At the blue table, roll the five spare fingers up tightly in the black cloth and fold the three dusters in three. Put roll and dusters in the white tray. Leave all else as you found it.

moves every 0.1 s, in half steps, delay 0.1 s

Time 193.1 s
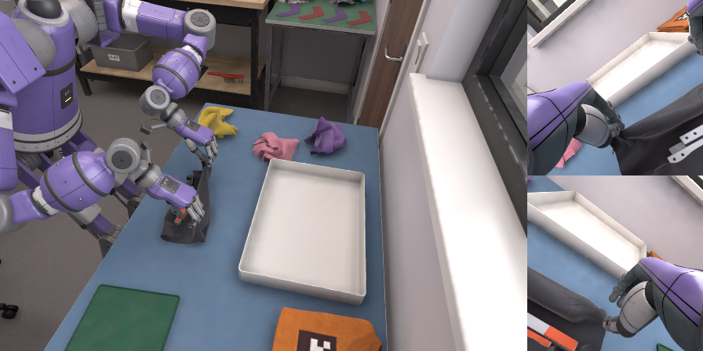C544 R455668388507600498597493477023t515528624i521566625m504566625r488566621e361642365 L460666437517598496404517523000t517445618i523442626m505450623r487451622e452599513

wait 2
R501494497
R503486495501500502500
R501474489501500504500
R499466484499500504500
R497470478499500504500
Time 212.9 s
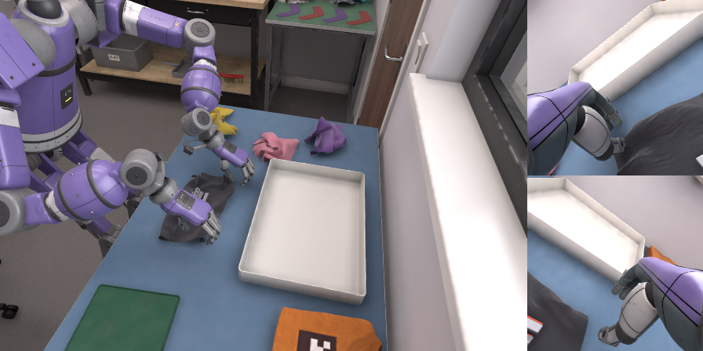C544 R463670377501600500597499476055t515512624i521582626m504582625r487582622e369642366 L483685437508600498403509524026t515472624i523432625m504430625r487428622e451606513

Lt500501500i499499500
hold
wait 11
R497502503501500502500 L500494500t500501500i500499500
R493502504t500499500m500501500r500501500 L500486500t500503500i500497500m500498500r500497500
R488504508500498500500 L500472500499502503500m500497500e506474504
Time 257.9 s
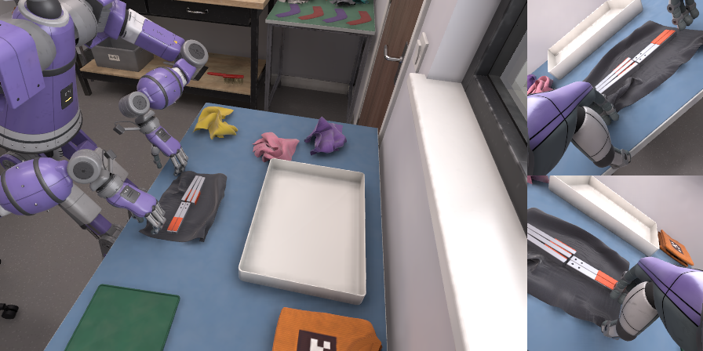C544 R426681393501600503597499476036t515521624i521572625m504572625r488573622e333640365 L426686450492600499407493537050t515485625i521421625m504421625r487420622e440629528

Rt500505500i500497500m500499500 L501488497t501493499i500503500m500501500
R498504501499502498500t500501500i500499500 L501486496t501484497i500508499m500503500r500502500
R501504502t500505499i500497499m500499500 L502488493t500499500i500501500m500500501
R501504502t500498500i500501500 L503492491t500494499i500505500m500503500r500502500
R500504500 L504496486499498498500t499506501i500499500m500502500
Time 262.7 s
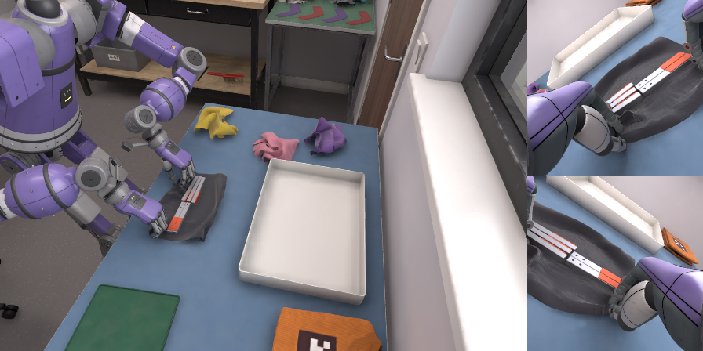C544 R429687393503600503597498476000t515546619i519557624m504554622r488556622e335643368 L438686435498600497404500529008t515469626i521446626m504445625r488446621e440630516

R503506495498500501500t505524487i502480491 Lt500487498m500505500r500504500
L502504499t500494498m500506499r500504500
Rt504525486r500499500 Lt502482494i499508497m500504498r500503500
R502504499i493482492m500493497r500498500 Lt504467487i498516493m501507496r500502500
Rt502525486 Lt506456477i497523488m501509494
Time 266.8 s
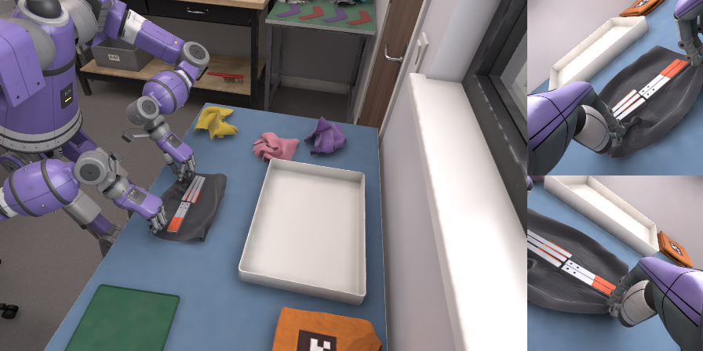C544 R430682392502600503597498476000t515548621i522555626m504554624r488549622e336642366 L440681436499600497408500539000t512460623i522450625m503446625r488447621e442626519

L499498504500526500500t501501500i500493501m501499500r500499500
L499498504498526501500t501505500i499493499m500495500r500494500
L499496503498524501500t501501500i499499499m500499500r500499500
L501498502500524500500t501505500i499496499m500495499r500495500
L501498502501524502500t501501500i499499499m500499499r500498500
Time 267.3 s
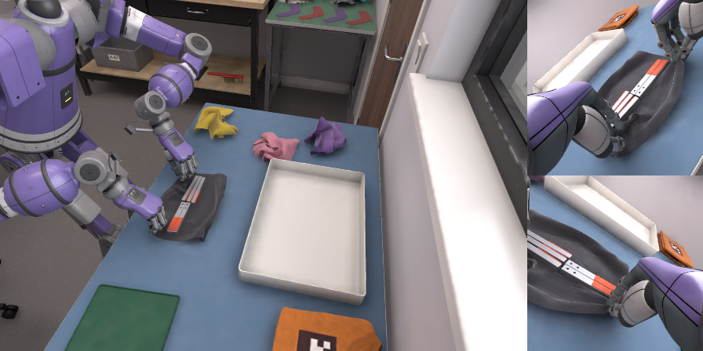C544 R430682392502600503597498476000t515548621i522555626m504554624r488549622e336642366 L440680437498600497419501559011t514466624i522440626m504441626r488440621e444622525

L499498504501524502500t501504501i500496500m500496500r500495500
L499498504500524500500t500502500i500498500r500498500e508478516
L499500503500524500500t500503500i500496500m500496500r500496500
L501500502498524501500t500501500i500499500m500499500r500499500
L501500504498524501500t500503500i500496500m500497500r500496500
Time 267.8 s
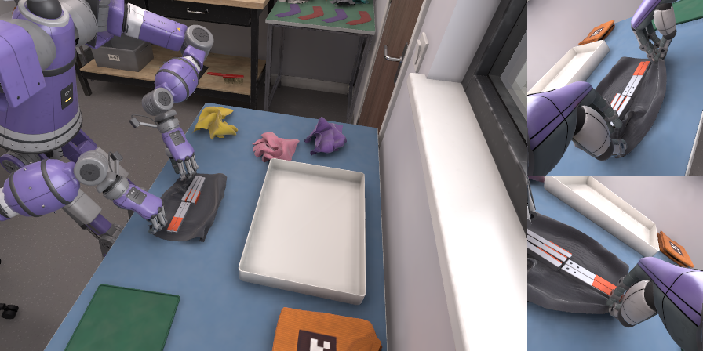C544 R430682392502600503597498476000t515548621i522555626m504554624r488549622e337642366 L439679438497600498435500576019t515470624i521436625m504436625r487436621e446617530

L499500504500524500500t500502500i500499500m500498500r500499500
L499500503500524500500t500504500i500496500m500496500r500496500
L501500502498524501500t500501500i500499500m500499500r500499500e505476509
L501500504498524501500t500504500i500496500m500496500r500496500
L499500504498524501500t500502500i500499500m500499500r500499500
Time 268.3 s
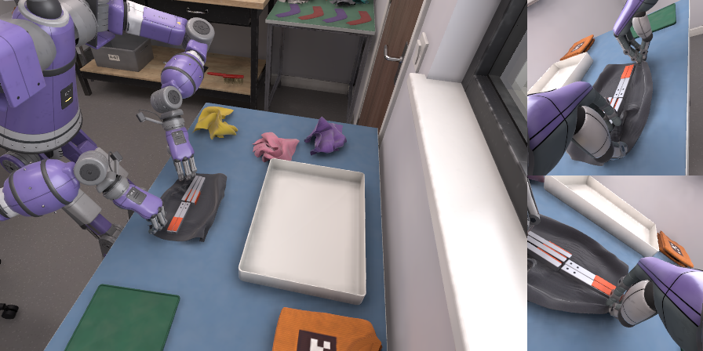C544 R430682392502600503597498476000t515548621i522555626m504554624r488549622e337642366 L439680439497600498453501588027t515474624i521432625m504432625r487431621e447612533

L499502503500524500500t500505500i500496500m500496500r500496500
L501500502499524498500t500502500i500499500m500499500r500499500
L499500503497524499500t500504500i500496500m500496500r500496500
L501500504498524501500t500501500i500499500m500499500r500499500
L501502504500524500500t500504500i500496500m500496500r500496500
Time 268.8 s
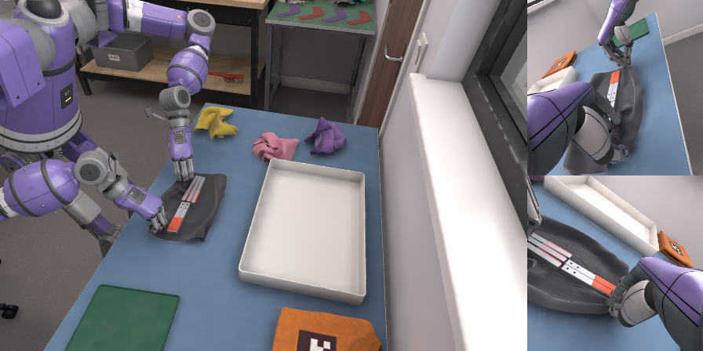C544 R430682392502600503597498476000t515548621i522555626m504554624r488549622e336642366 L439680440497600497475502597035t515478624i521428626m504428625r487428621e448606534

L499502503500524500500t500501500i500499500m500499500r500499500e512462485
L498502501498526501500t500503500i500497500m500497500r500497500
L498500501498524501500t500501500i500499500r500499500
L499500503500524500500t501503500i500498500m500497500r500498500
L499500503500524500500e511452463
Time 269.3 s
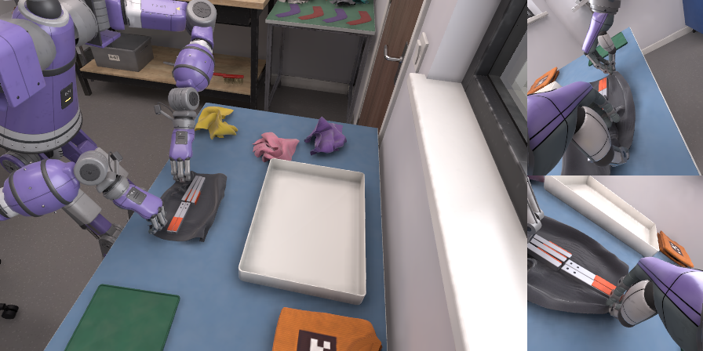C544 R430682392502600503597498476000t515548621i522555626m504554624r488549622e336642366 L439680440496600496497503600042t514482624i521425626m503424625r487424621e451596530

L500502500500524500500e510452459
L500502500500526500500i500499500r500499500e507456458
L500506500500524500500e504480473
L500508500500524500500
L498512501500524500500
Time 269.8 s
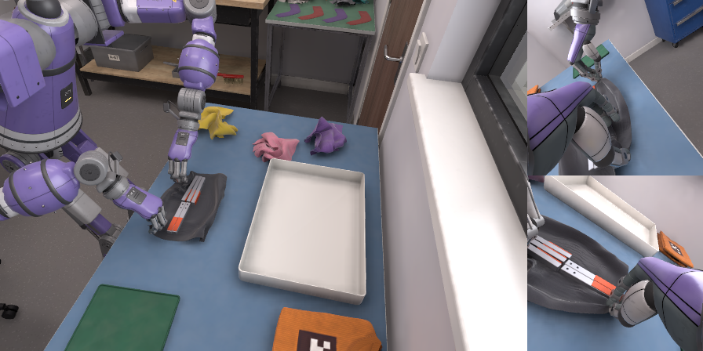C544 R430682392502600503597498476000t515548621i522555626m504554624r488549622e336642366 L439681441496600497520503598046t515484624i521423626m503422625r487422621e453586521

L498512501500522500500
L498512501500518500500
L499510498500516500500
L500506500500510500500
L500504500500506500500
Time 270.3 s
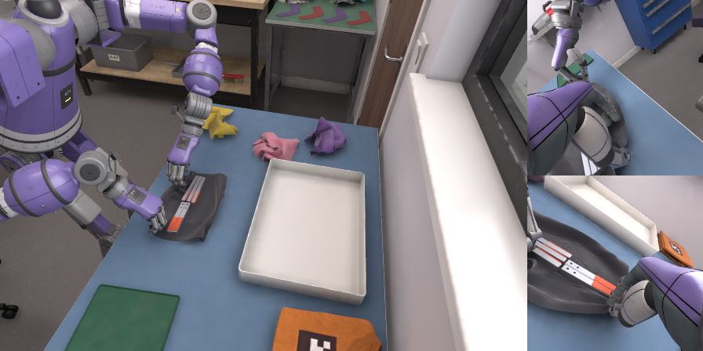C544 R430682392502600503597498476000t515548621i522555626m504554624r488549622e336642366 L439684440495600498538503593046t515484624i521423626m503422625r487422621e452597525

hold
hold
hold
L500502500
hold
L500506500
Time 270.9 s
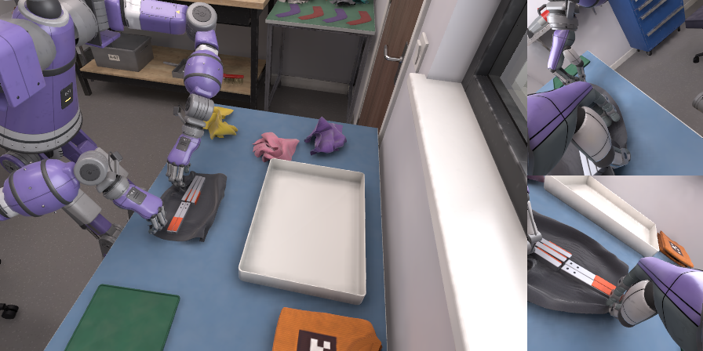C544 R430682392502600503597498476000t515548621i522555626m504554624r488549622e336642366 L439684440495600498540503592046t515484624i521423626m503422625r487422621e452598525

L500508500
L500508500
L500506500
L500506500
hold
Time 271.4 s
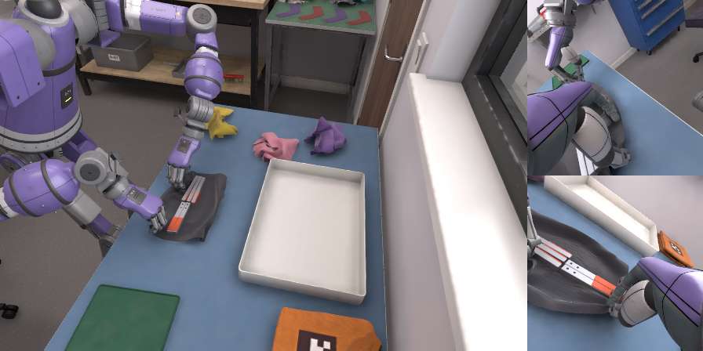C544 R430682392502600503597498476000t515548621i522555626m504554624r488549622e336642366 L439686440495600498540503592046t515484624i521423626m503422625r487422621e452600525

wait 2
L500502500
L500506500
L500508500
Lt499499500
L500508500i500501500m500501500r500504500
L499508498t500490499i500506499m501503499r500506500
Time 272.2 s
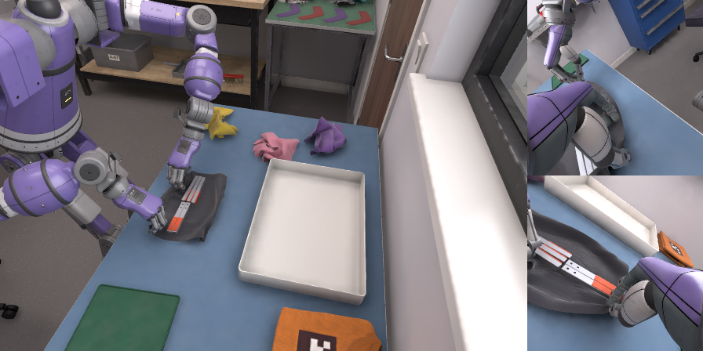C544 R430682392502600503597498476000t515548621i522555626m504554624r488549622e336642366 L439687440496600499540503592047t516484624i521423626m504423625r487422621e452600524

L499506496t501480497i499512498m501506499
L496506495t502466491i499517496m500509498r500503500
L495506491t503462486i499519494m500512497r500504500
L496504493t502474489i500516495m500512497r500506500
L496504495t501487495i500512497m500510498r500506500
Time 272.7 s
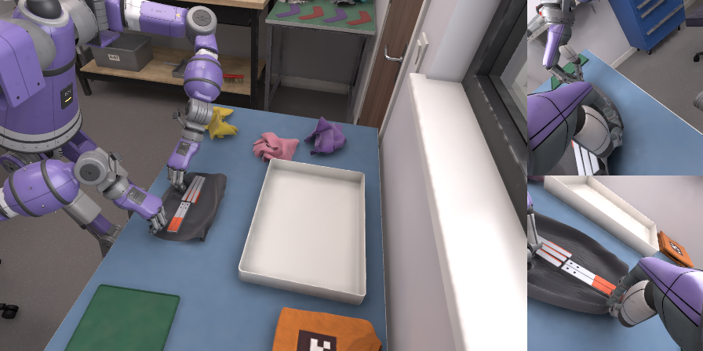C544 R430682392502600503597498476000t515548621i522555626m504554624r488549622e336642366 L438687439496600498540503592000t517452616i520440622m504434623r488431621e452600523

L496504495t501492498i500512497m500506500r500506500
L496506495t501491497i499514496m500505500r500507500
L499506496t501493498i499512496r500507500
L499506496m500504500r500506500
L496508495t500494499i500511497r500504499
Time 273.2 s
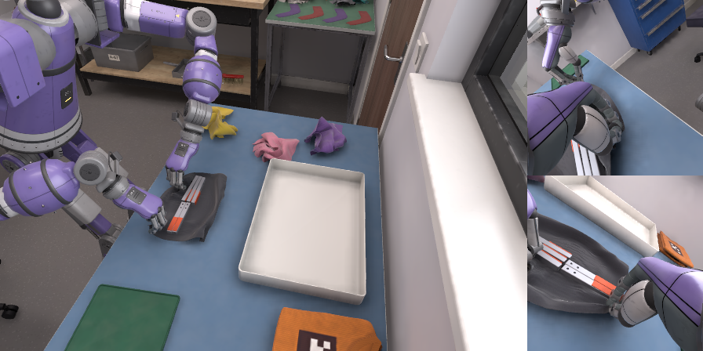C544 R430682392502600503597498476000t515548621i522555626m504554624r488549622e337642366 L438687437496600498540504591000t517451617i521441624m504441623r487438622e452601522

L496508495t502485493i499517494m501507498r501505498
L496506495t502482491i499518493m501507497r501505498
L496506493t502481490i499519492m500508497
L497506492t503480490
L496506493
